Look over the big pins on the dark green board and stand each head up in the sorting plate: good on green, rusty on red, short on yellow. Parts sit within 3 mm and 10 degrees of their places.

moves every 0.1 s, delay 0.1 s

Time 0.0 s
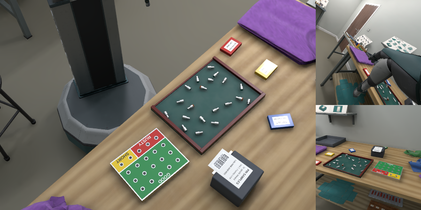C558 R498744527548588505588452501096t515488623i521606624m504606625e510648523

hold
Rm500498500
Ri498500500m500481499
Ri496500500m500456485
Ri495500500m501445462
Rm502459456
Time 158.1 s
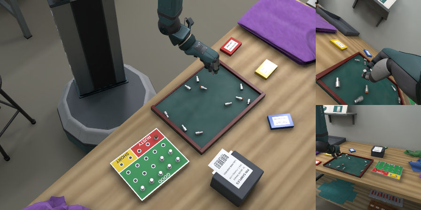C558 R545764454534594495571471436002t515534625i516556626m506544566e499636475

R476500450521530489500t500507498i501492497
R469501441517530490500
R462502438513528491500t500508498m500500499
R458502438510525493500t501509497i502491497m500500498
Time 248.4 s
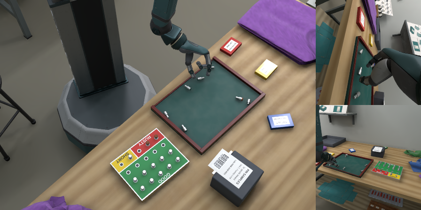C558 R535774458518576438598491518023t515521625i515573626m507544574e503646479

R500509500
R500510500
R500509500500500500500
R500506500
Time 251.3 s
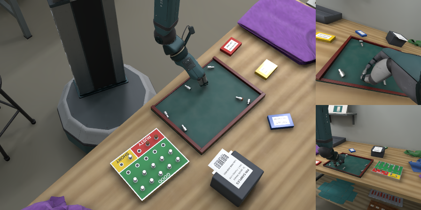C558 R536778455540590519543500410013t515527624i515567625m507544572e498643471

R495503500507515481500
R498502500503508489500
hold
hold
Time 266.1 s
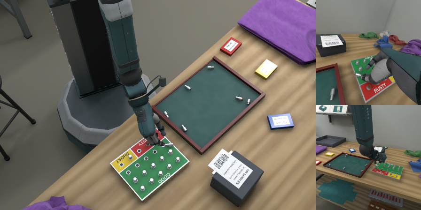C558 R500766387549587491488496401010t515529624i515564626m506543574e464639443

R519506502500469527500
R512508502500479518500
R506508501500490508500
hold
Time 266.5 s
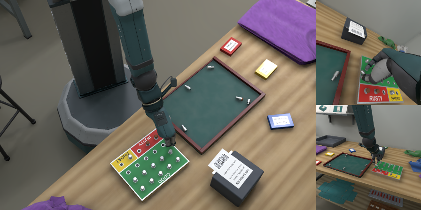C558 R506769388512599503534499406010t515529624i515564626m506543574e468638445

hold
R500500500500500500500
hold
R500501500
R501504496500499500500
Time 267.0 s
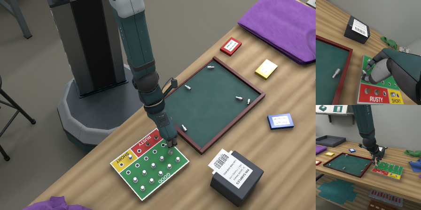C558 R506771388510599504536500407010t515529624i515564626m506543574e469639445

R502507493500499501500
R501509495
R500507498
R500504500
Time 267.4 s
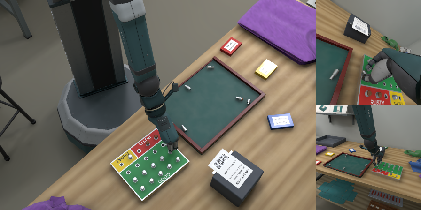C558 R507773386509600504537501407010t515529624i515564626m506543574e469642445

hold
hold
hold
Rt500505500i500494500
hold
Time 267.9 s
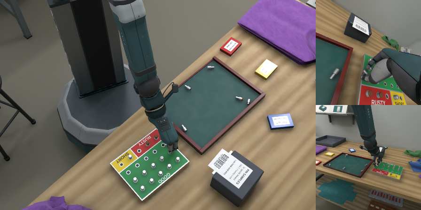C558 R507774386509600504537500407010t515529624i515564626m506543574e469643445

Rt500505500i500494500
Rt500504500i501494500
Rt500504500i501494500
Rt500500499i500498499
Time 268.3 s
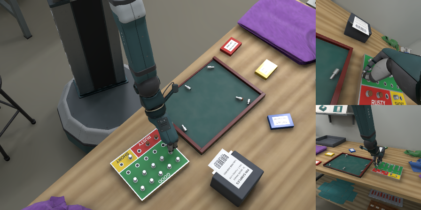C558 R507774386509600504537500407002t515534625i516558626m506543574e469643445

R500501501498495503500t500500499m500500499
R500501502495486509500
R500501503491475515500
R500501505486467520500
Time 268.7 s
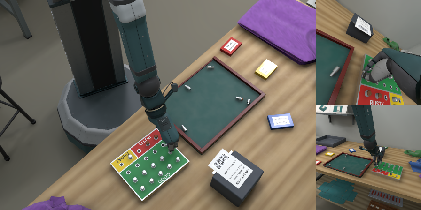C558 R507774386503600501544500410002t515533624i516557626m506543573e469643445

R500502506481463521500m500500499
R500502507477463520500
R499503508472465519500
R498505508468468517500
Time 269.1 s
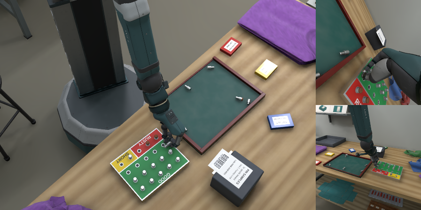C558 R506774387481594472582499442002t515533624i516557626m506544573e472643446

R499505507468474513500
R499505505473482509500t501501500
R499503503481489505500
hold
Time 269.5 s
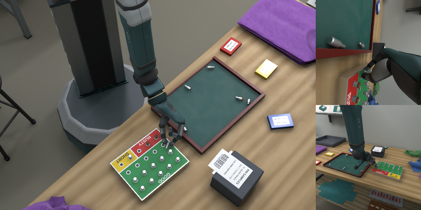C558 R505775388483569430597500476002t515533624i516557626m506544573e474650447

R499501501497499501500
hold
R500500500500500500500
R500501500498500499500t500501500i500499500
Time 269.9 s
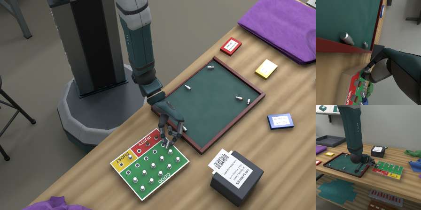C558 R505775389485563424598500481003t515533624i516557626m506544573e474652447

R500503500495499498500t500501500i500499500
R499504501494499498500t500498500i500502500
Rt500497500i499503500
R500502500i500502500
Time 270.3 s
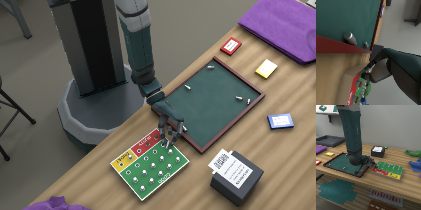C558 R505775389487559420598497482003t515532624i516558626m506544573e474655447

R500502500500500500500i500502500
hold
Rt501500500i500503500
hold
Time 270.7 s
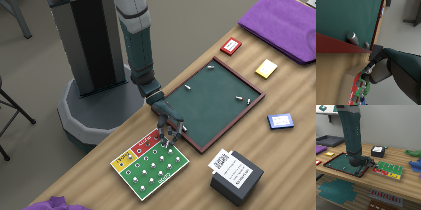C558 R505775389487558419598497482006t515530624i516559625m506544573e474656447

Rt500505500i500497501m500500502
Ri500497501
Rt500505500i500496500
Rt501502500
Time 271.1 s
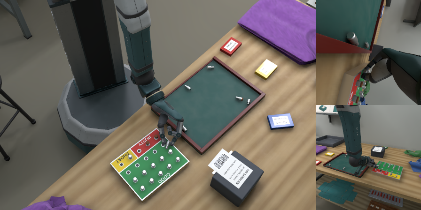C558 R505775389487558419598497482003t515533625i516558626m506543574e474656447

Rt501505498i501493497m500500499
Rt502509497i502489496m500500497
Rt501511497i502488496
Rt501510497m500500497
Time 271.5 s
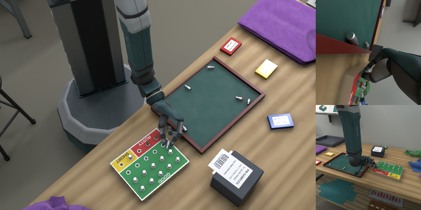C558 R505775389487558419598496482001t515534624i516557625m506544573e474656447

Rm500500497
Rm500500497
Rm500500497
R499500500
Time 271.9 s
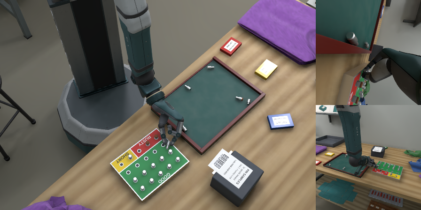C558 R505775389487558419598496482001t515535624i516557626m507544569e474656447

R499496500m500500497
R500491500501501499500
R500487499503502497500t501507498i501493497m500500497
R500486498508507491500t501504499i501496499m500501498
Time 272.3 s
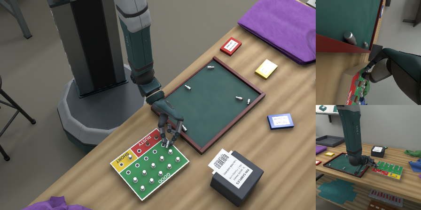C558 R505774389487558420598496481001t515534624i516556626m507544566e474654447

R499488498514513483500m500500499
R499489497519518477500m500500501
R498490496522521474500
R496491495523523472500
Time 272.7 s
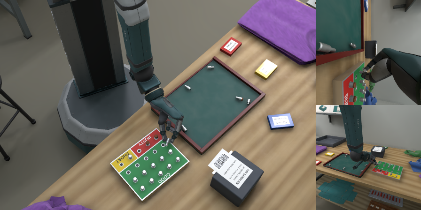C558 R505769389489574433591481464002t515534624i516557626m507544565e473647447

R495492495522524472500
R494494494522525472500t501505499i501494498m500500501
R493495495521526473500
R493497495520526473500i500495498
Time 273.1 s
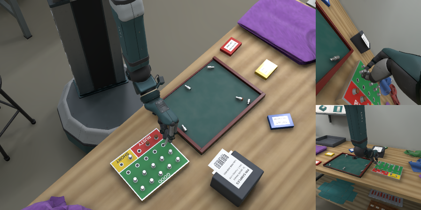C558 R504767388502591458567467433002t515534624i516557626m507544566e470642445

R491498495520527473500
R490500496520527473500
R489501497519528473500
R489504498517527474500t501506498i501495498
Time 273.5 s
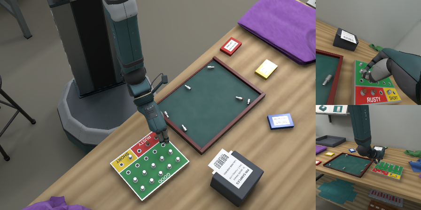C558 R502766387531593482519475405002t515533625i516556625m507544567e466640444

R490508499516525477500
R492510499512519483500t501507498i501494498m500500499
R495510499t500505499i500496499
R498508499501503498500
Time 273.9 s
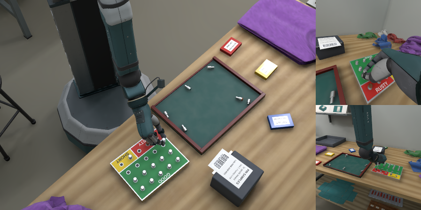C558 R499769387555583487481497402002t515534624i516556625m507544566e464643442

Ri501495499m500500501
hold
hold
R500500500500500500500
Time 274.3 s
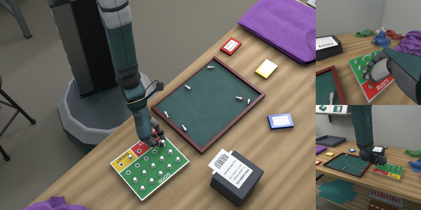C558 R499771386556582487479499402002t515534624i516557626m507544567e464645442

R500502500
R500506500
R500507500
hold
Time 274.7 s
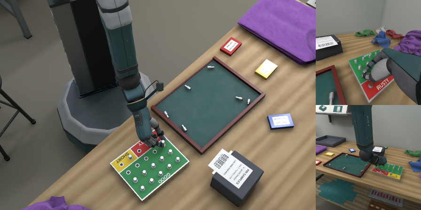C558 R499772386556582487479499402002t515534624i516557626m507544567e464646442

hold
hold
R499502500
R499504500
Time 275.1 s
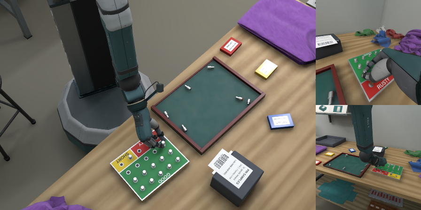C558 R499773386556582487479499402002t515534624i516557626m507544567e464647442

R500504500
R500503500
hold
hold
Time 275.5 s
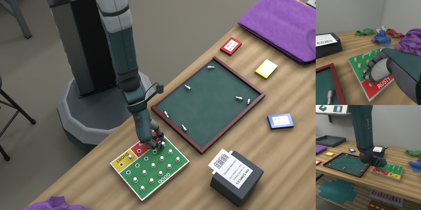C558 R499774386556582487479499402002t515534624i516557626m507544567e464648441

R500500500
hold
Rt501504499i500497499
R500501500t500501500i500499500
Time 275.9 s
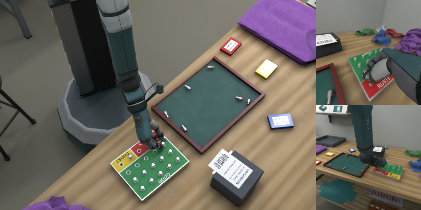C558 R499774386556582487479499402002t515534624i516557626m507544567e464648441

Rt500499500i500501500
Rt500497500i500503500
Rt500495500i500505500
Rt500495500
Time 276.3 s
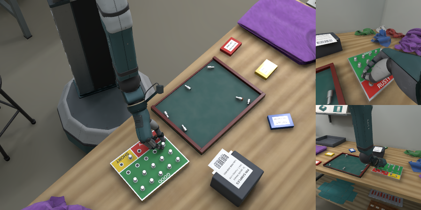C558 R499774386556582487479499402005t515532624i516559626m507544567e464648441

hold
R500499500t499494500i499506500m500500501
R500492500t499493500m500500502
R502484502499498501500t499496500
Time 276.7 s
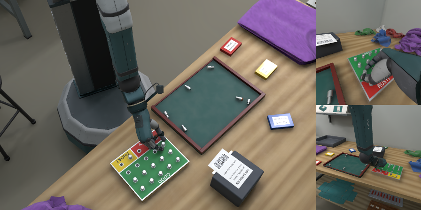C558 R499774386556582487479499402013t515526624i516565626m507544567e464648441

R510480514494488509500t500501500m500500502
R521481528488476518500i500501499m500500502
R528486538483468524500
R530492544480464526500m499500502
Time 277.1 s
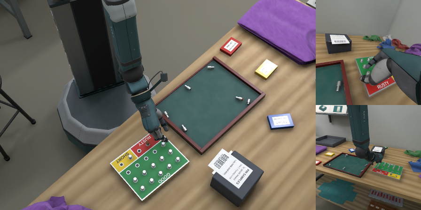C558 R504767394545589488502486401015t515525624i515567625m507544570e466641444

R529496547478463526500m499500502
R528498548477463526500m500500502
R526501550476463525500m500500502
R523503551475464525500
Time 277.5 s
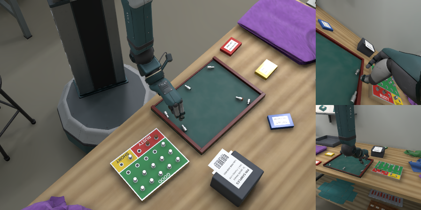C558 R513765411518595475557469424015t515526624i515568625m506544572e477637451

R519505551474464524500
R516507551473465523500m500499501
R513510551471465522500
R511512550470466520500
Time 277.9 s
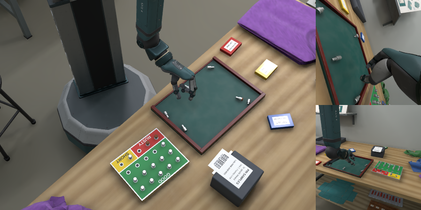C558 R520767430507584446594476475015t515526624i515568625m506544574e488639460

R508516545472469518500
R504519538475474515500
R502517524484484509500
R501512511493493503500
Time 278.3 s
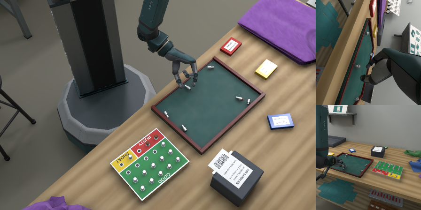C558 R522773446516561423598499520015t515526624i515568625m506543574e498649469

hold
hold
hold
R501505501
R502508501
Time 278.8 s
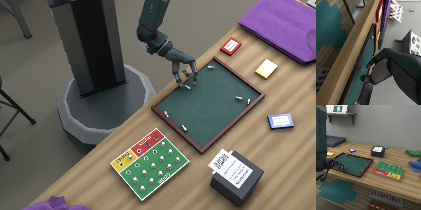C558 R523775448518559421597500523015t515526624i515568625m506543574e499653471

R502509501
R502507500
hold
hold
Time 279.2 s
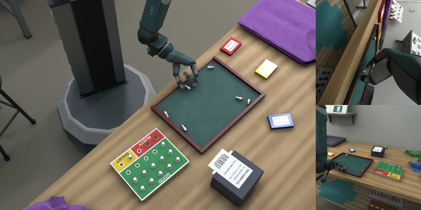C558 R524778448518559422597500523015t515526624i515568625m506543574e499657472

R500500500500500500500
hold
Rt500505500i500496500
hold
Rt500505500
Rt500505500i500496500
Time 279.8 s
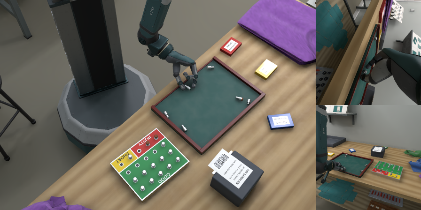C558 R524779448518559422597500523010t515529625i515566625m506543574e499657472

Rt500505500i500496500
Rt500505500i500496500
Rt500505500i500496500
Rt500501500i500499500
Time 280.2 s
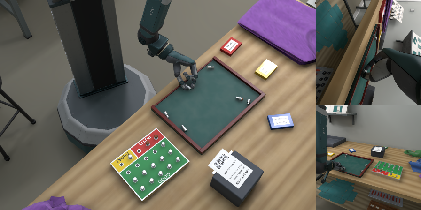C558 R524779448518559422597500523003t515534625i516562625m506543574e499657472

R500500500502501501500
R501498499509504502500t500500499m500500499
R502497498518509503500t500503499i500498499
R502496496527516503500
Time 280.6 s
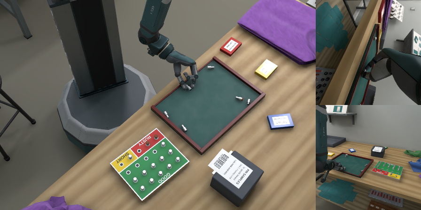C558 R524779448516563424598500521002t515535625i516561625m506543574e499655471

R503496495533523502500m500500499
R503496494534528499500i500499500
R502496494532532497500
R501497494529534494500t501501500
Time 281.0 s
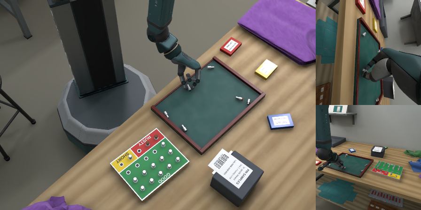C558 R524778447497589455600499491001t514536624i516560625m506543573e497642470

R500498494526535491500
R499499495523536488500
R497500496521537485500
R495501497519537482500
